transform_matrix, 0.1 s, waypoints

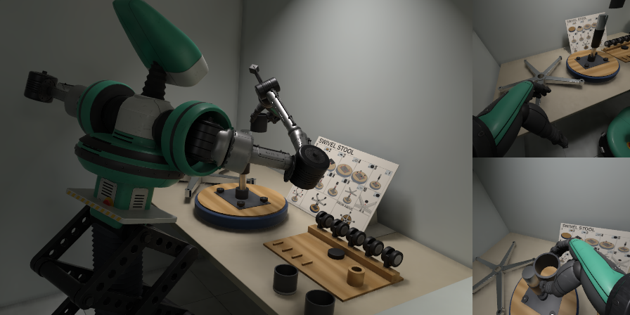R 558 -19 387, 11 66 -74, 99 -16 0, 53, tips 15 13 124, 23 81 126, 6 81 125, -10 43 56, -22 42 51. L 371 524 229, -15 -46 -88, -96 29 0, 96, tips 15 12 123, 21 -106 124, 4 -106 125, -12 -107 122, -28 -104 102. Base. Camera -778 -1106 761, 71 64 -29, 68 -73 5
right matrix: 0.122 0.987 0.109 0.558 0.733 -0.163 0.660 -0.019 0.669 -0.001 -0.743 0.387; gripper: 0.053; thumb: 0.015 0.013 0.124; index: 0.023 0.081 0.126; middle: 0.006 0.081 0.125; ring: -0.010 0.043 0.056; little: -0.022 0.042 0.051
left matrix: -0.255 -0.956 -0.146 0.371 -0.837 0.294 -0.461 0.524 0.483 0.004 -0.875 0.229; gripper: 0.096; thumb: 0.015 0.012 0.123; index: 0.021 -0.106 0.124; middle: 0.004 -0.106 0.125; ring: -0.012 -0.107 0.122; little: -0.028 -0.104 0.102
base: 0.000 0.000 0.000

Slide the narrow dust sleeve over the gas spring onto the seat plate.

right matrix: 0.126 0.986 0.113 0.566 0.732 -0.169 0.660 0.027 0.669 -0.001 -0.743 0.382; gripper: 0.038; thumb: 0.017 0.035 0.120; index: 0.023 0.068 0.124; middle: 0.006 0.071 0.123; ring: -0.011 0.042 0.056
left matrix: -0.254 -0.956 -0.145 0.371 -0.843 0.292 -0.452 0.523 0.474 0.008 -0.880 0.230
base: 0.000 0.000 0.001
